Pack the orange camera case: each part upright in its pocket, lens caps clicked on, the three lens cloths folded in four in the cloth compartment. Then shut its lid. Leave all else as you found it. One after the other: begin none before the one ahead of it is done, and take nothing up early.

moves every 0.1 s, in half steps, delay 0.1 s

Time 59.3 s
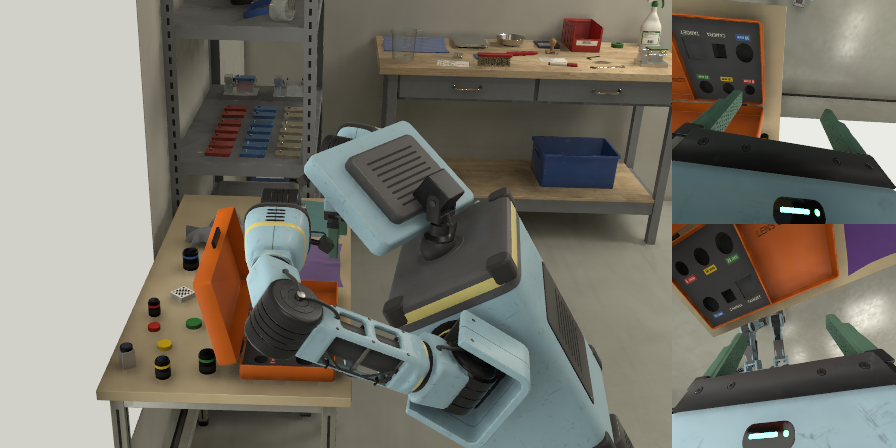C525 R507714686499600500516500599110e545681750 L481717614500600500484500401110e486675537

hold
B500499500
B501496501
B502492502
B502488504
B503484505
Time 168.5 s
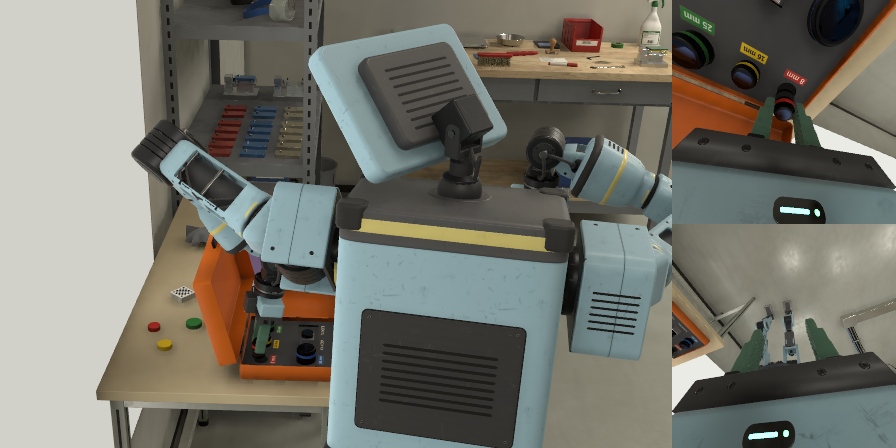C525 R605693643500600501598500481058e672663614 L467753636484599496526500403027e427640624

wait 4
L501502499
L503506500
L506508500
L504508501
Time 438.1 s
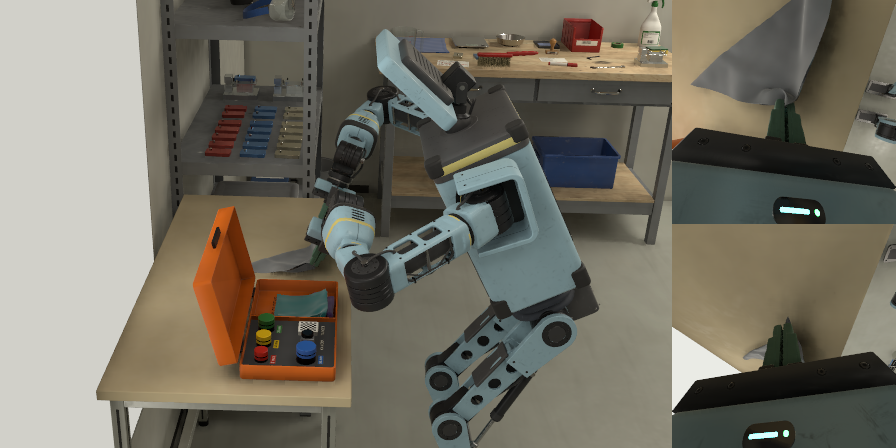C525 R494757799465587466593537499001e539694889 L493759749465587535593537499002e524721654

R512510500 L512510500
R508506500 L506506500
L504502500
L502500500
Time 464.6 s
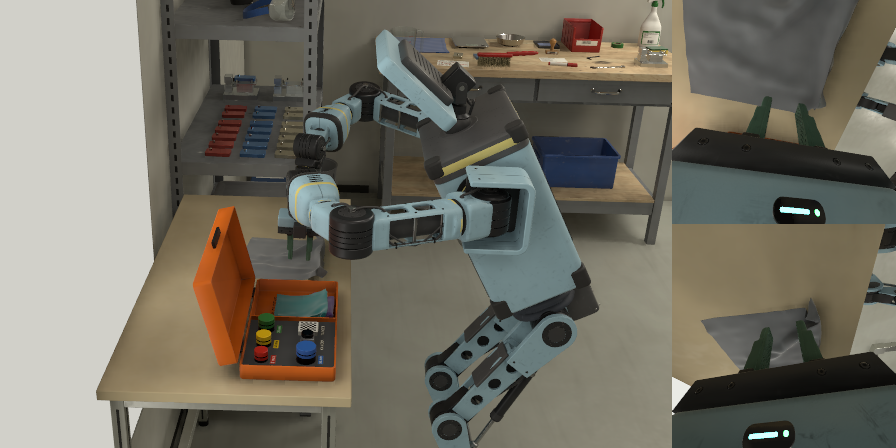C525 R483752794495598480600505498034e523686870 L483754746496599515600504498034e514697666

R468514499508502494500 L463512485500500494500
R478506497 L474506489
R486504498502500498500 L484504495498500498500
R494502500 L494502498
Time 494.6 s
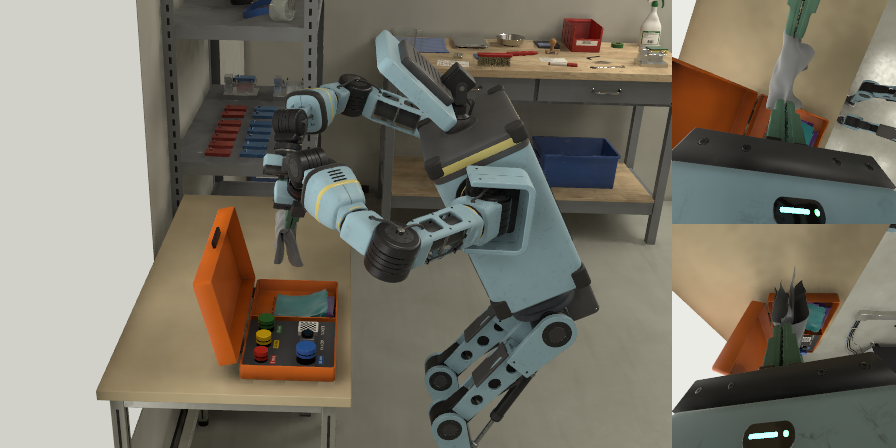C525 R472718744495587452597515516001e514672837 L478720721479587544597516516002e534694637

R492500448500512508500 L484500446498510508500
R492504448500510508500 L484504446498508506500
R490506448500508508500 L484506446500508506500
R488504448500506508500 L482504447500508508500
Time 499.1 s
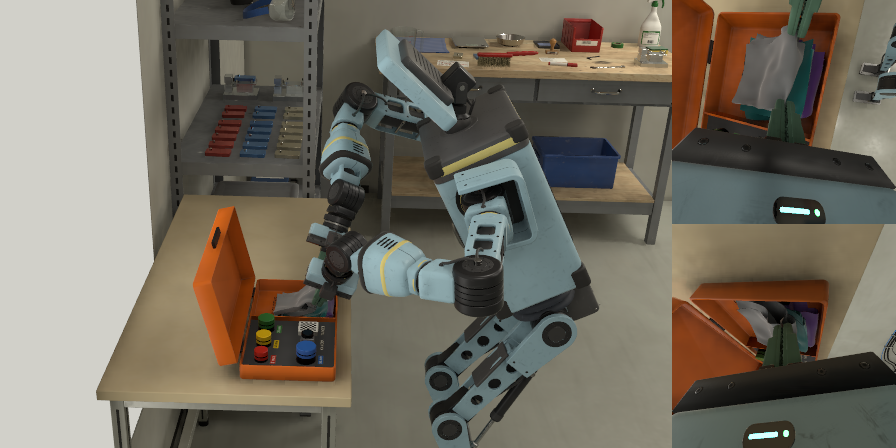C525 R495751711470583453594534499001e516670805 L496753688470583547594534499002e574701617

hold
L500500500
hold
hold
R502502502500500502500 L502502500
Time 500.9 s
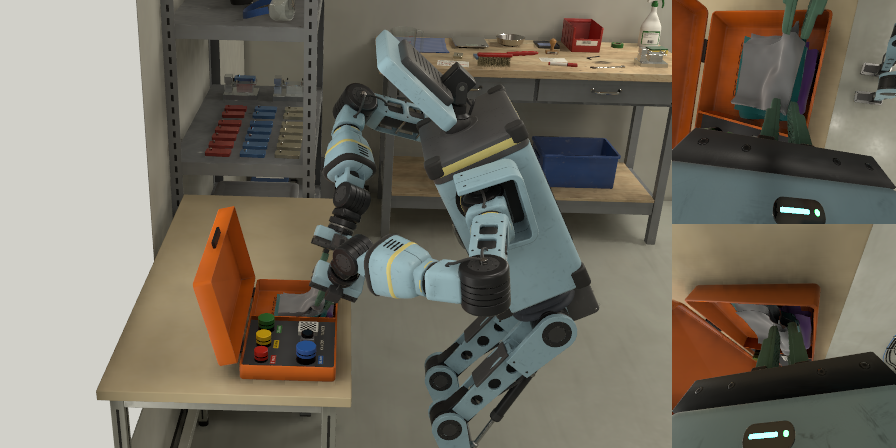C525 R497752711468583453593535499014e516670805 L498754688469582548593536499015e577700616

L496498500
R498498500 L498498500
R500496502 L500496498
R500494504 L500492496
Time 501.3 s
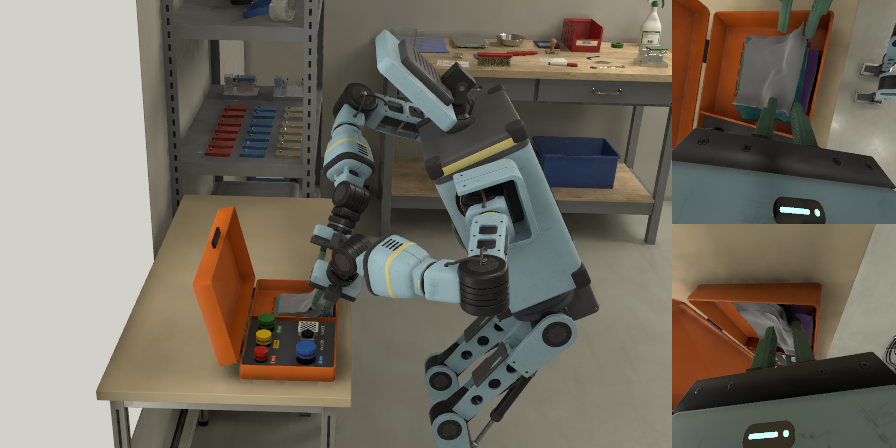C525 R497752711468583453593535499022e516670805 L498754688469582548593536499022e577700616

R502488506 L502488494
R506484508 L506484490500500500503
R508478512 L508478488
R509474516 L507474484
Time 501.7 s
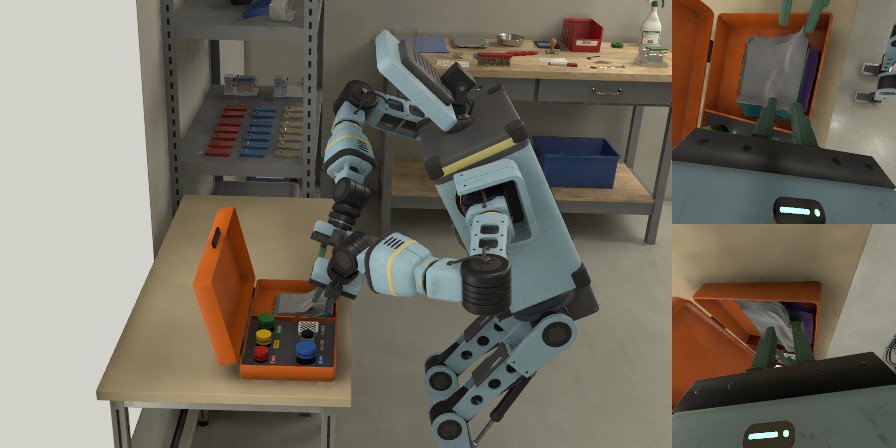C525 R497749713468582453593536499022e516668807 L498751687469582548593536499025e579699616

R507468518 L505468484500500498500
R503464518500500498500 L503464482
R499458520500500496500e509470528 L499458480500500496500
R497454520500500494500 L497454480500500494500
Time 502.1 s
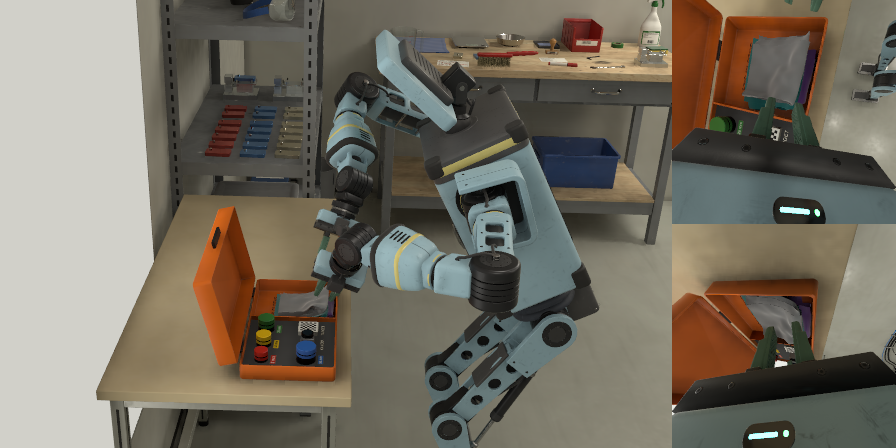C525 R499743716468583453594535499022e517664811 L500745683469583547594535499025e582697615

R497458518500500494500 L495458482
R497468516 L495466484500500496500
R498478510500500498500 L498478490500500496500
R498486506500500498500 L498486494
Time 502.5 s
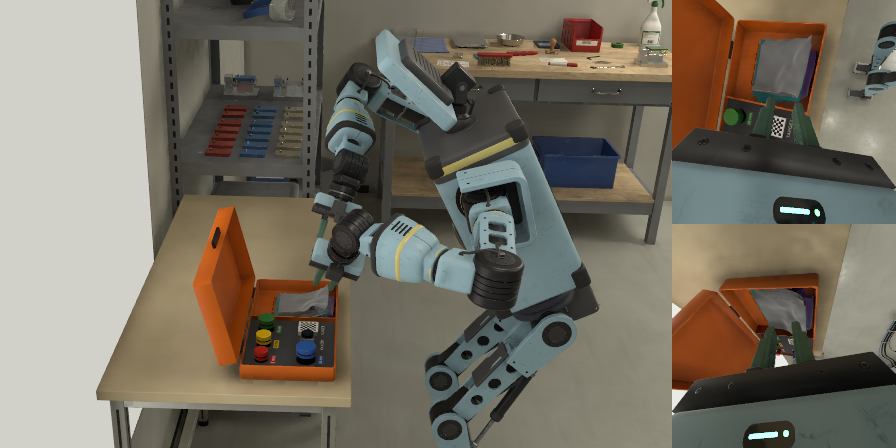C525 R498734720471584453595532499022e518659817 L499736679472584547595532499025e582696615

hold
hold
R500500500
hold
R500500502500500500504 L500498500
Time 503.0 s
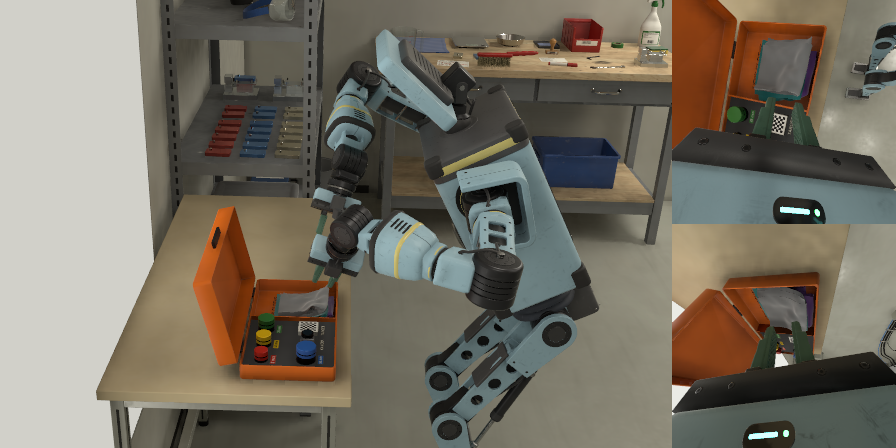C525 R498732721472584453595531499022e518659819 L499734679473584547595531499025e581696615

R500498510 L496490500
R501494522502500498506 L492478500496500498503
R502486546504500498500 L484458499494498498500
R502482566504502498508 L476438499492498498500
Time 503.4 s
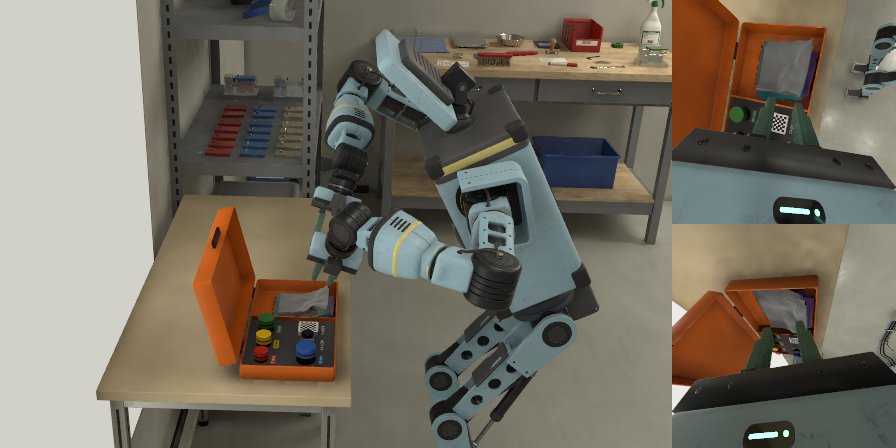C525 R498732723473584454595531499032e518659821 L498732678473585546595531499028e580696616

R503480580504502498500e516480572 L472424499490496498500
R505480586506502496507e520482575 L468420501488496496504e433488518
R505478588506502496500e523488581 L460420499488496496500
R503480588506500496507e525492581 L450426498488498496500
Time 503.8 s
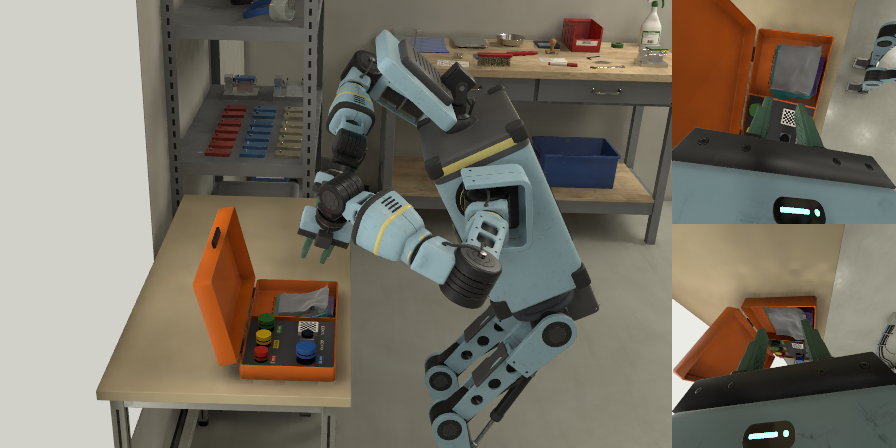C525 R498727740473586457596529499047e521655836 L492717678474588540596529499032e568696618

R501486590506500496500 L438440496488498496500
R501492592506502496506 L426450496488496498500
R499498592506502494500 L420460497490496498500
R499502590506502494506 L418466495490498498500
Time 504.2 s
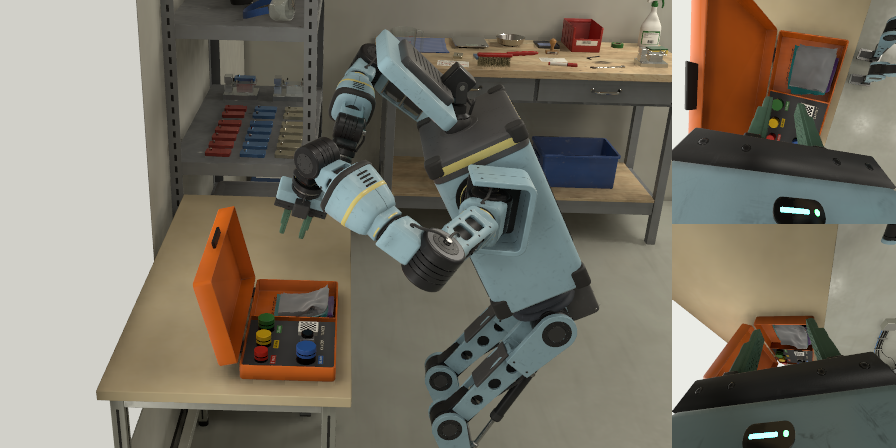C525 R498724759475588460596527499060e527655854 L479703677475592531596526499032e551691625

R499506590506502494500e534518571 L418472495490498498500
R497506590506502494507 L422478497492498496500
R497504590506500494500e532540571 L426488496494498496500
R499504590506500494505e532546565 L432500498494498496500
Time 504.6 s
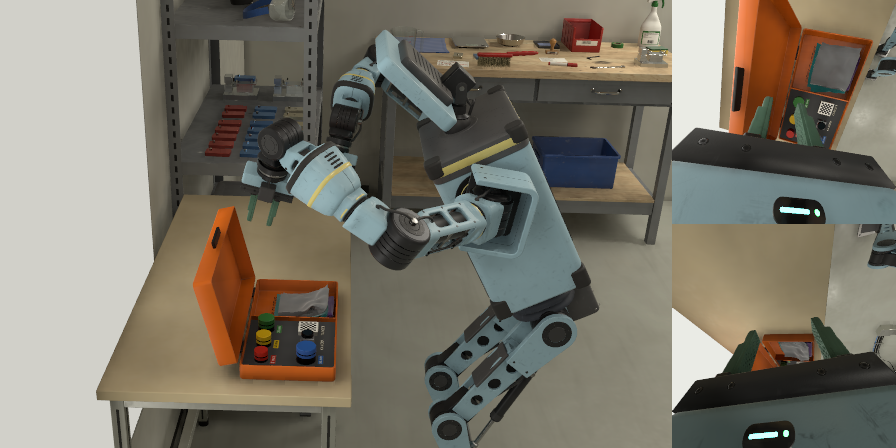C525 R497725779478591464597523499073e534659870 L462696676478594525597523499032e535685637

R497506586506502494500e536534555 L438510498496498494500
R498504574506502494500e535522545 L444516498496500494500
R500502554e527514529 L450516498498500494500
R499502534504500498500 L456516499498500496500
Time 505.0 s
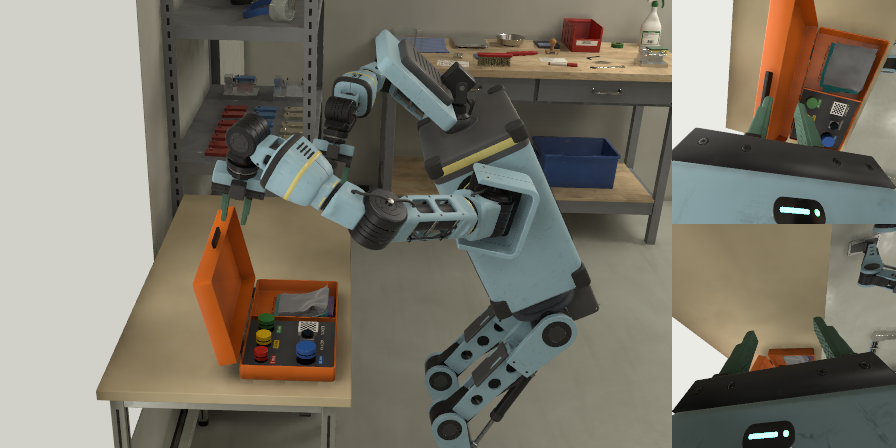C525 R497726797482593468598518499078e541667883 L448697676482596522598519499032e525681649

R499502516 L468512499498500498500
L480508499498500498500
hold
L498502500
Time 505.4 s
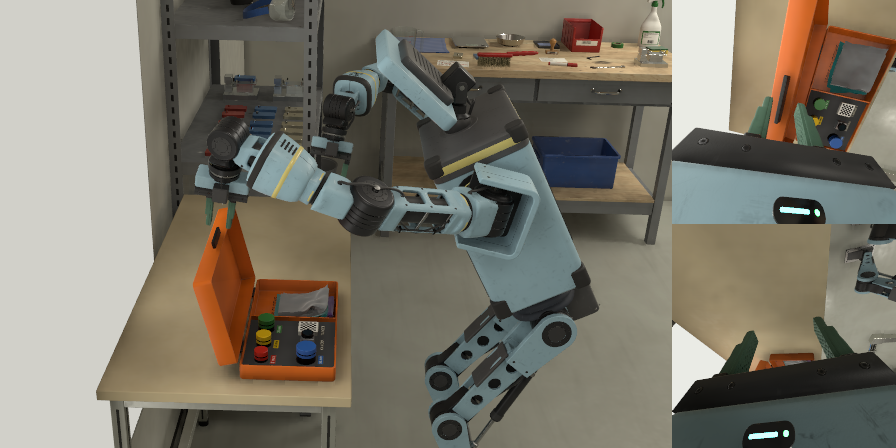C525 R496726802483594469598517500078e543668886 L441700676485597521599515499032e520678658

hold
hold
L498504500500500498500
L496508500502500496493
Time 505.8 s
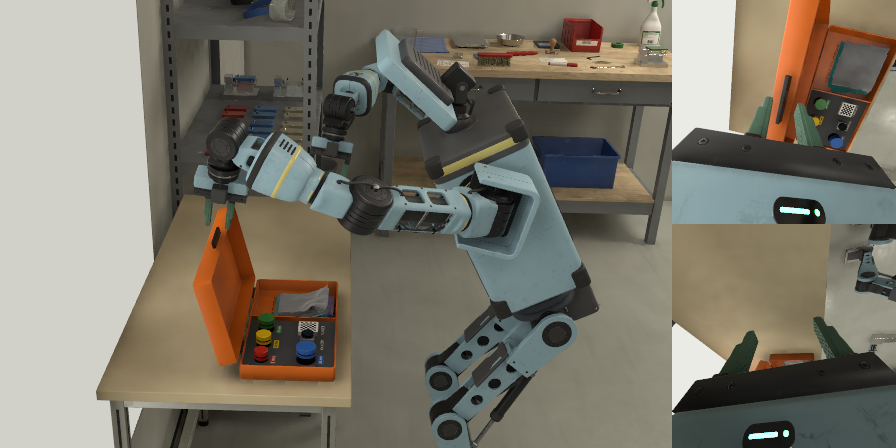C525 R497726802483594469598517500078e543668885 L441700676485597521599515499032e520678658

L494514500500500494500
L494520500500500492500
L496522502500500492495
L498522500500500492500
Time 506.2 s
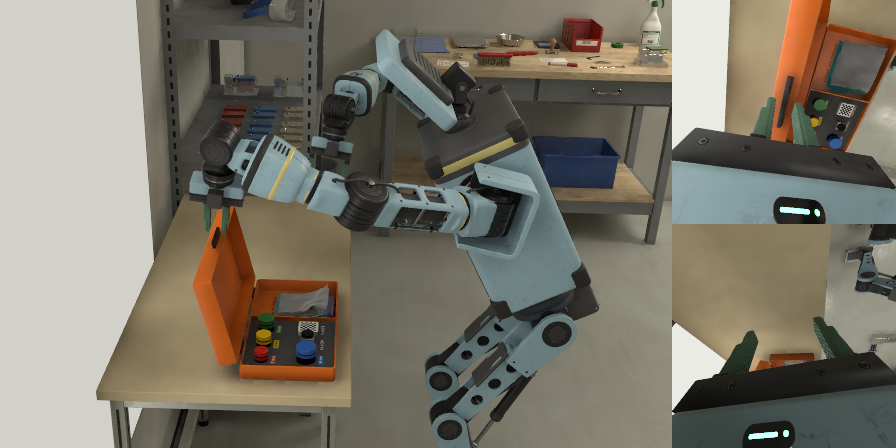C525 R497726802483594469598517500078e543668885 L440703676490597521599510499020e518678662

L498518500500500492496
L498514500500500494493
L500508500
L500506498
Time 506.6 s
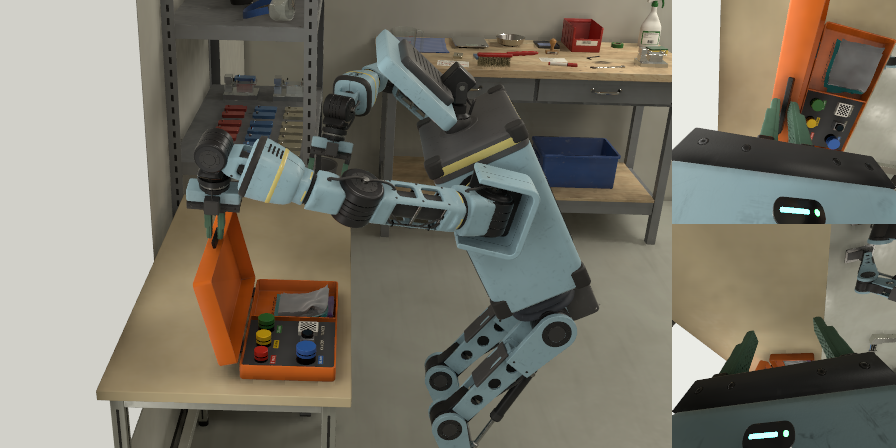C525 R496726802483594469598517500078e543668885 L440707676495598521600505499013e516678667

hold
hold
hold
L504500502
L508498502502500502500
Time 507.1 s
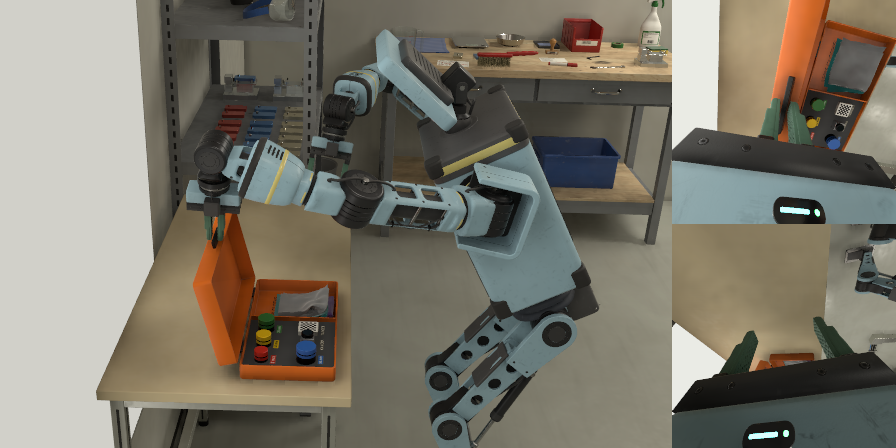C525 R497726802483594469598517500078e543668885 L440707675495598521600505499013e516679667

L514496500504500504500
L522494499506500506500
L532492499506500510500
L540492501508500512500
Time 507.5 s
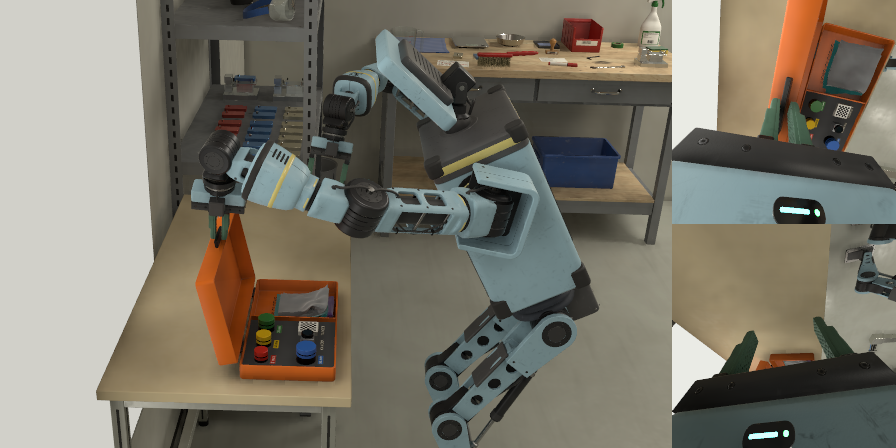C525 R496726802483594469598517500078e543668885 L442707676492597523600508499013e519682659

L542494501508500512500
L542496501508502510500
L542496501508502510500
L542500501510502512500
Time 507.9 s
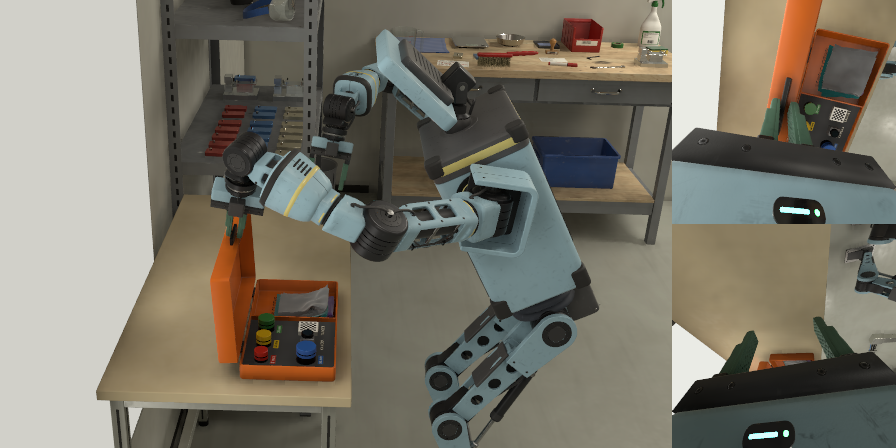C525 R497726802483594469598517500078e543668885 L451705676483594529598517499013e528687644

L542502501510502512500
L544502501508502512500
L542504501508504512500
L542506501508504512500
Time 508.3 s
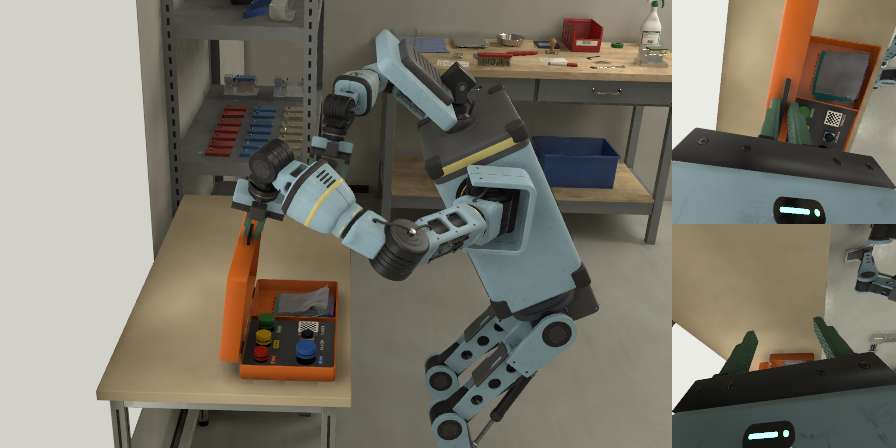C525 R497726802483594469598517500078e543668885 L460705676475590535596527500013e538692634

L542508501508504514500
L540508501509502516500
L538510503509504518500
L538512501509504520500
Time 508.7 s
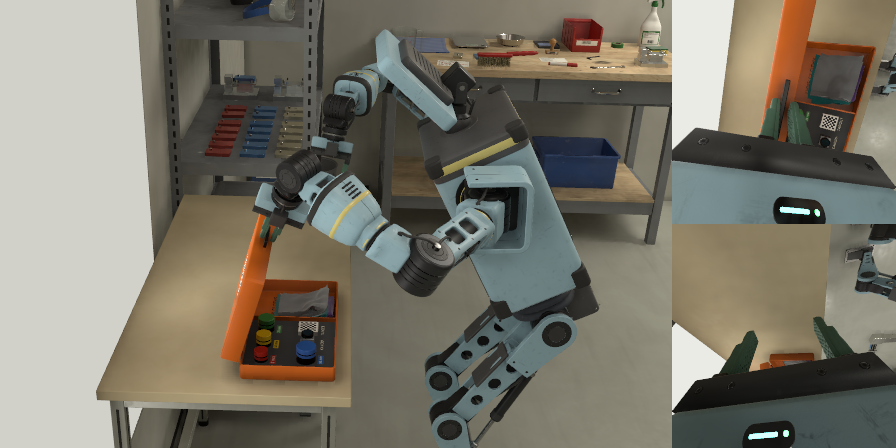C525 R497726802483594469598517500078e543668885 L468706677468586540593536499013e550696625

L536512501509504518500
L534514501509504518500
L530512501507504516500
L524512501506504512500
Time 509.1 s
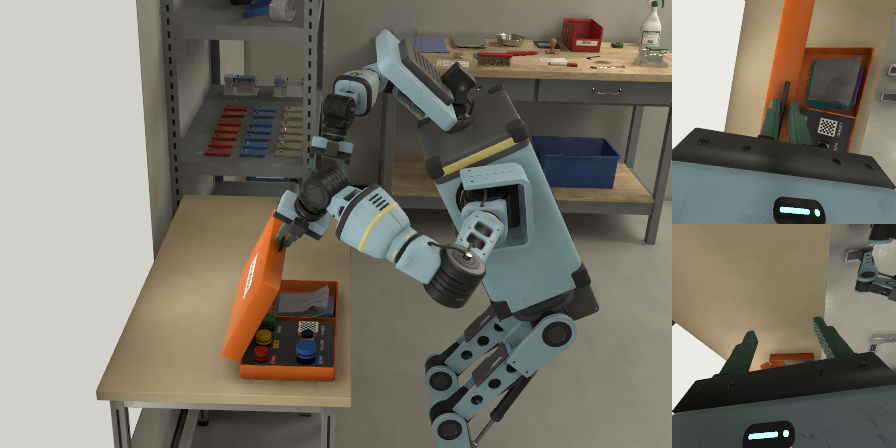C525 R497726802483594469598517500078e543668885 L477709677456576547587550499013e565697619

L514508502504502508500
L508506500502502504500
L504502500
hold
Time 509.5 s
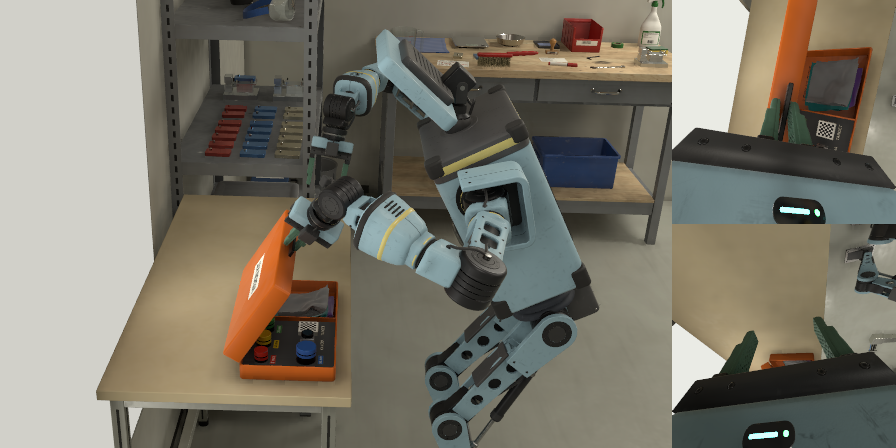C525 R497726802483594469598517500078e543668885 L481711677452572550583556499013e573697617

hold
L502500500500500502500
L506502500502500506508
L508502500502500508500
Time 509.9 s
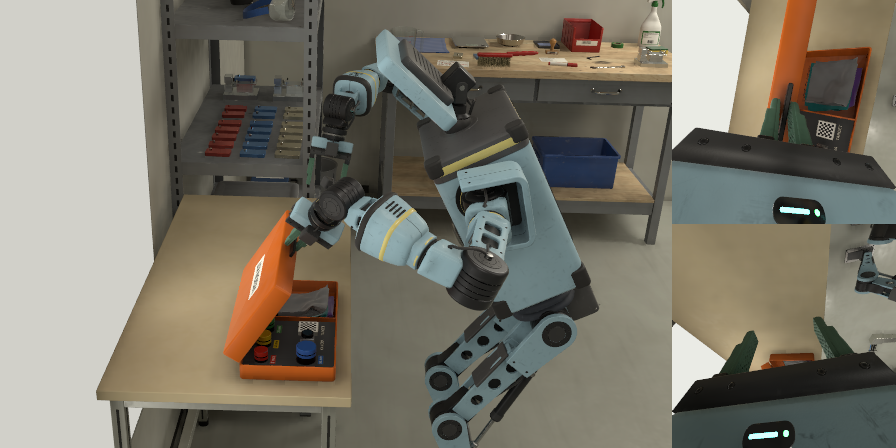C525 R496726802483594469598517500078e543668885 L482711677451571551582557499013e574697617

L510504500502502508515
L510504502502502510500
R500500500 L512504502502502514509
L514506500502502514500
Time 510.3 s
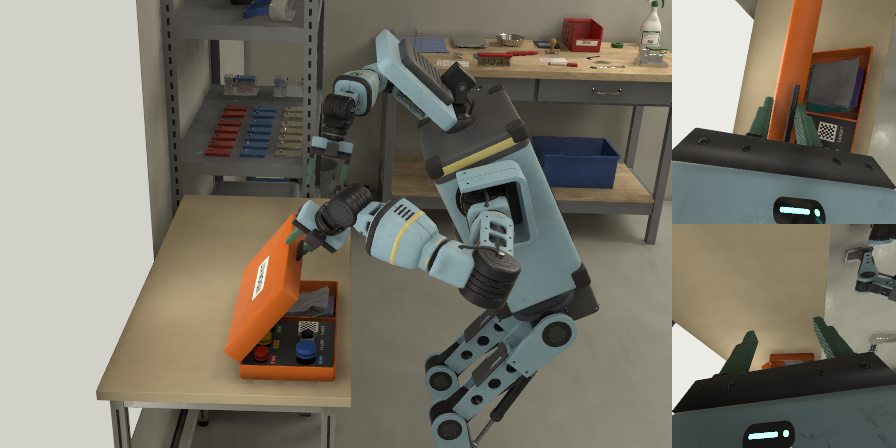C525 R497726802483594469598517500078e543668885 L484712678447567552578562500037e579696616

L514506500502502514511
L514506500505504516500
L516510501505504516500
L520514499502502514500
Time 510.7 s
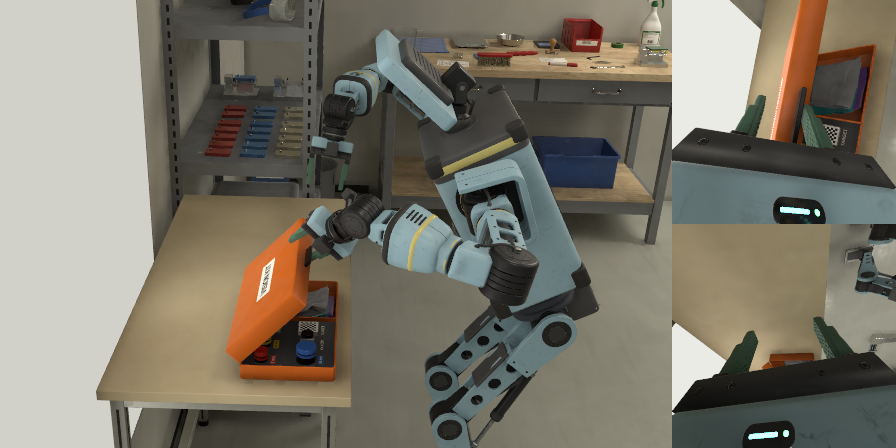C525 R497726802483594469598517500078e543668885 L487713678442560555572570499050e588693615

L524518501504504512500
L526522501504504512500
L526526501504504510500
L526530501504504504500e528502503
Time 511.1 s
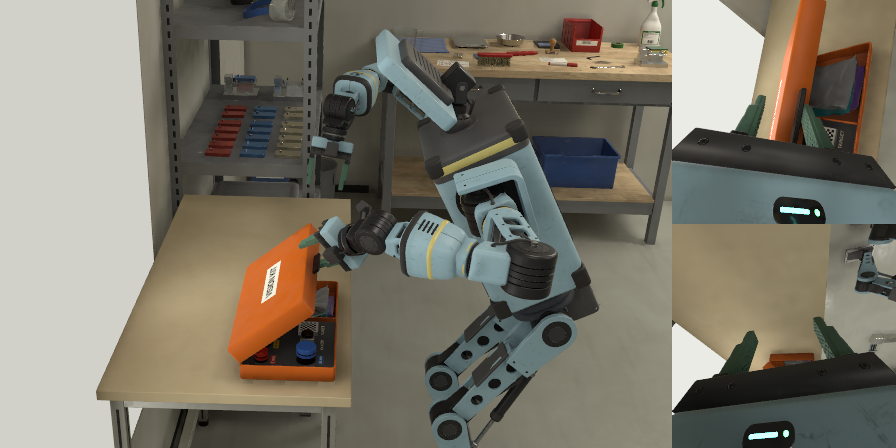C525 R497726802483594469598517500078e543668885 L491717678438553558564576500050e597690615

L524532501502504502500
L522532499502504502500
L520534499
L518534499
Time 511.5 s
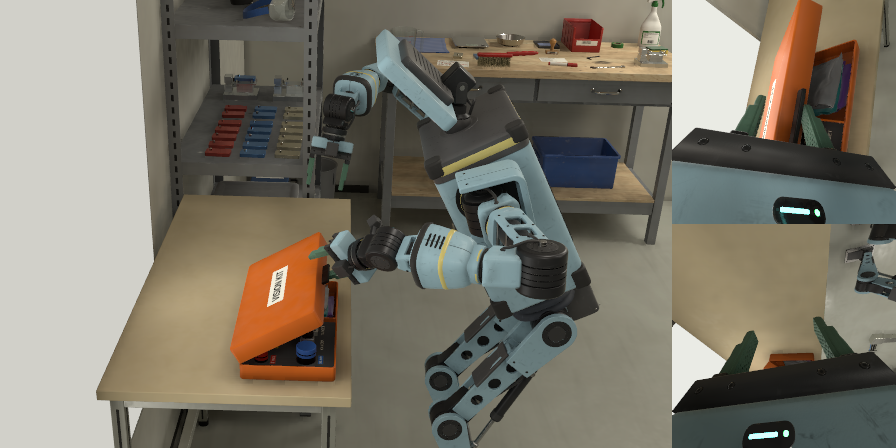C525 R497726802483594469598517500078e543668885 L497724678438550560562578500050e603690616

L518534499
L516534501
L516536501500502500500
L514536500
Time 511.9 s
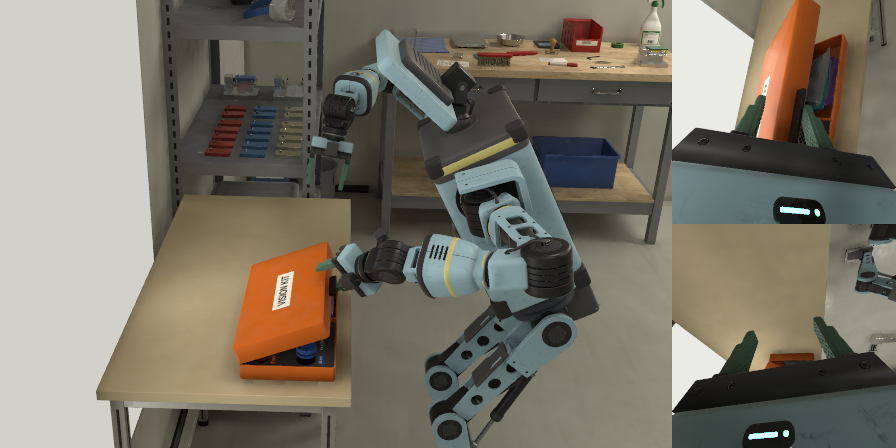C525 R497726802483594469598517500078e543668885 L501731678438550561562578500050e606690617

L512534500
L508532500502500500500
L508530500
L506526500
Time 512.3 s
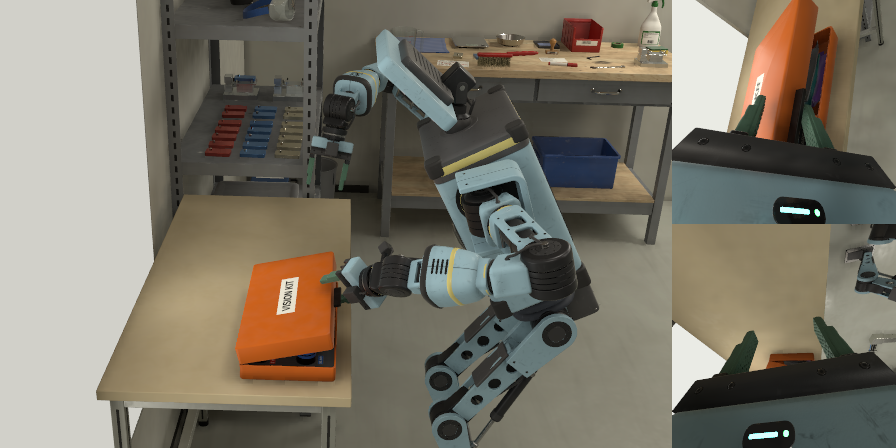C525 R497726802483594469598517500078e543668885 L504739678438549562562578500050e607691617

L504526500
L502524500
L502522500
L502520500500502502500
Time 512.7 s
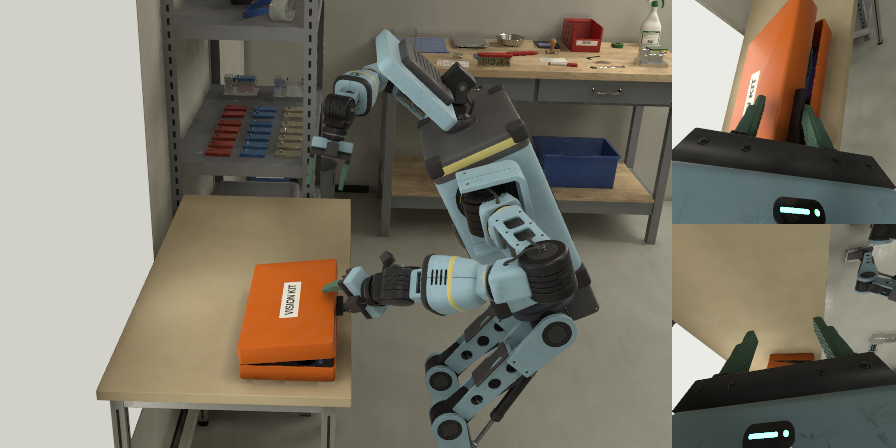C525 R497726802483594469598517500078e543668885 L505745678438549562562578500050e607692617

L500518500
L500516500
L500512500
L500506500
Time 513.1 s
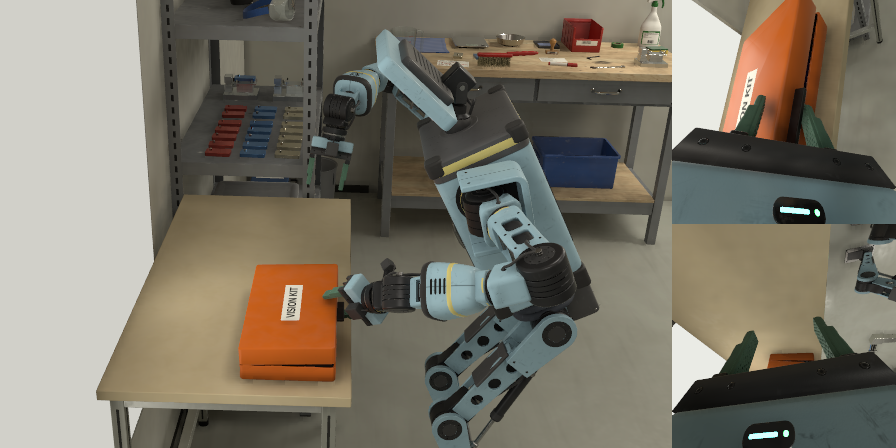C525 R497726802483594469598517500078e543668885 L505749678438548562562579500050e606694616

hold
hold
L498502500
L498504500
L498506500
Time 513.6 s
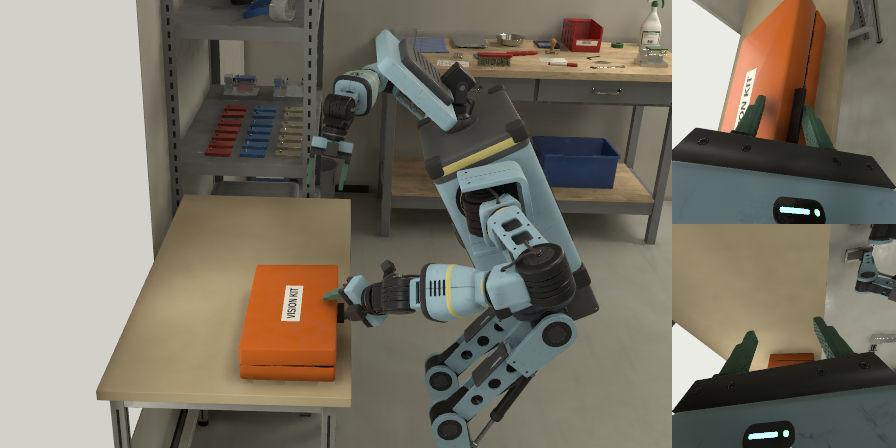C525 R497726802483594469598517500078e543668885 L505749678439549562562579499050e606694616

L498506500
L498506500
L498506500
L498506500
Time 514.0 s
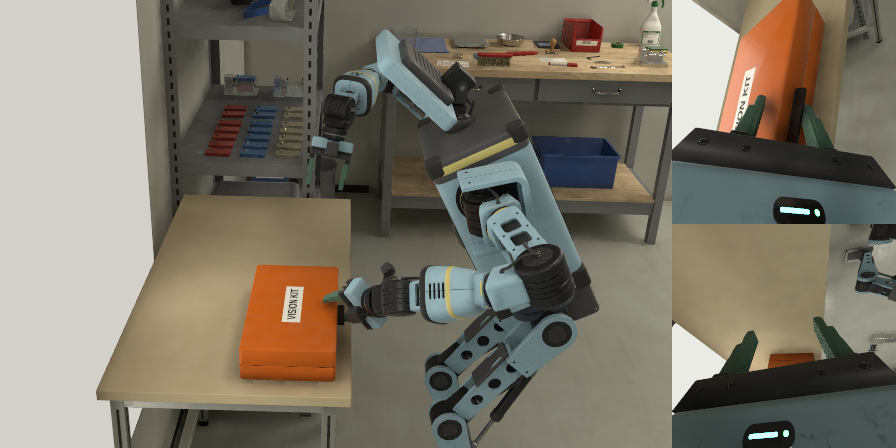C525 R497726802483594469598517500078e543668885 L505751678438548562561579499050e605694616

L498508500
L498510500
L498512500
hold
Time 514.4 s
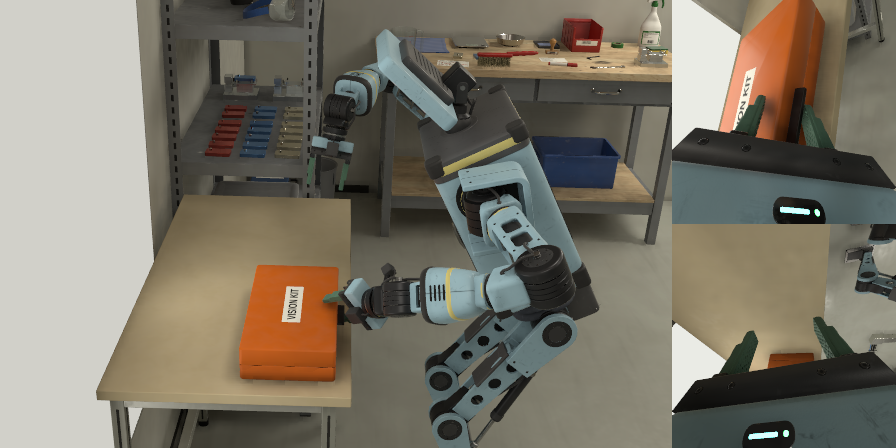C525 R497726802483594469598518500078e543668885 L505751678438548562560580499051e605695616

hold
L500510500500500496511
L500508500500500496523
L500498498
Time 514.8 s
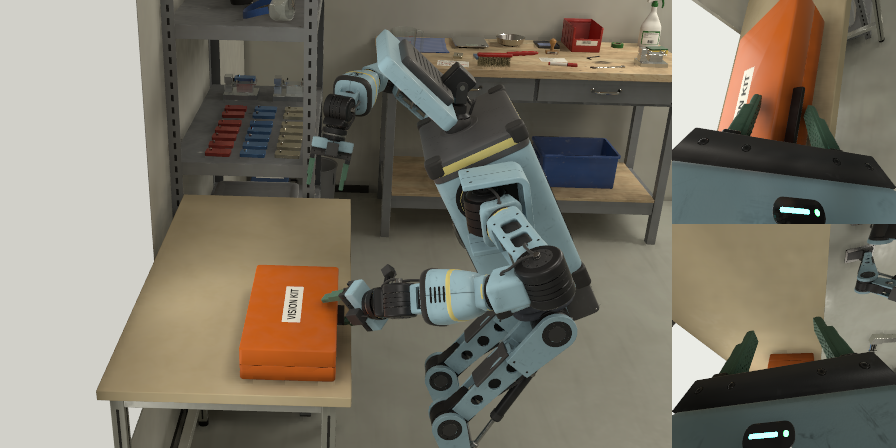C525 R497726802483594469598517500078e543668885 L505752678438548562561579500068e605695616

L504492496
L508494494
L510494492500500500503
L514488486
